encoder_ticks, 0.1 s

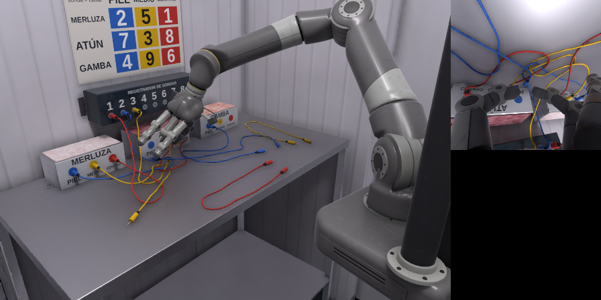R joints 32 46 69 97 -55 50 -85, 680 235 71, 28 36 -89, -49 85 19, 20, tips 0 -23 158, 30 118 163, 0 21 160, -30 120 161. Torso joints 680. Base. Camera -266 682 475, 76 -52 -39, -58 -82 -2
2417,2570,2828,3147,1417,2618,1077,20,0,-23,158,30,118,163,0,21,160,-30,120,161,680,0,0,2048

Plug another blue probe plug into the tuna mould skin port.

2431,2609,2859,3121,1410,2688,886,23,0,-24,158,30,125,157,0,22,160,-30,125,156,680,0,0,2048
